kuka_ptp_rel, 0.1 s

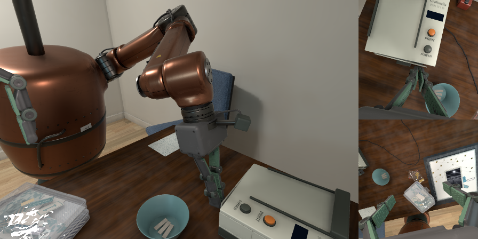R joints 137 63 -94 88 123 -97 52, 678 -202 1018, 0 0 -100, 0 -100 0, 138. L joints 124 49 -107 89 102 -64 67, 799 133 811, 25 2 -97, 9 -100 0, 4. Torso joints 168. Camera 982 -136 1142, -67 62 -41, 69 72 -4

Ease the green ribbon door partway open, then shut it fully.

L: PTP_REL {A1 -0.09, A2 -0.08, A3 0.12, A4 -0.33, A5 0.26, A6 -0.18, A7 0.16}
L: GRIP(0.0)
